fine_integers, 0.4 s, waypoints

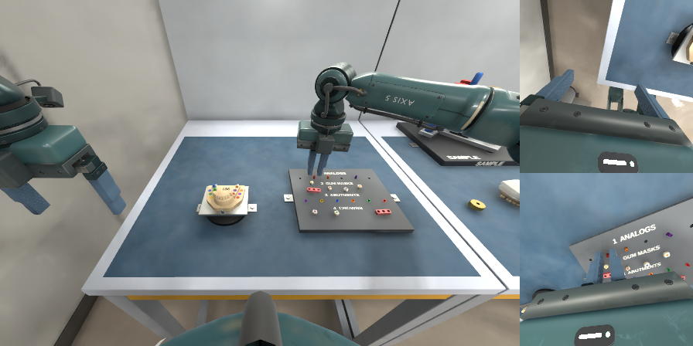R 504 -140 36, 0 0 -100, -13 -99 0, 13. L 311 277 124, 0 0 -100, 0 -100 0, 110. Base. Head 0 40. Camera 114 0 351, 77 0 -64, 0 -100 0
50439,-14014,3642,-31313,2117,52,1302,31125,27674,12388,31415,6,0,11000,0,0,0,14,6967

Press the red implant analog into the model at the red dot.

50360,-14040,2746,-31317,2118,58,1302,31114,27685,12389,31415,5,0,11000,-11,-8,-1,16,6968
